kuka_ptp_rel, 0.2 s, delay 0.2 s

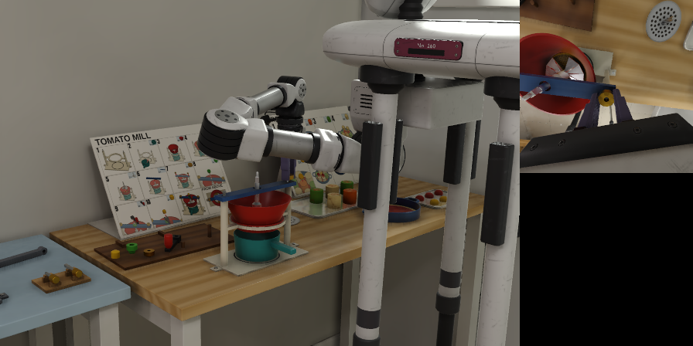R joints -70 98 68 141 68 97 86, 525 -11 204, 0 0 -100, 35 -94 0, 25. Torso joints 686. Base. Camera -654 1184 622, 71 -66 -24, -68 -74 1

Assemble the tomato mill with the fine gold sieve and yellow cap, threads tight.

PTP_REL {A1 0.25, A2 -0.85, A3 -0.32, A4 -0.01, A5 0.26, A6 0.74, A7 24.11}
GRIP(0.3)
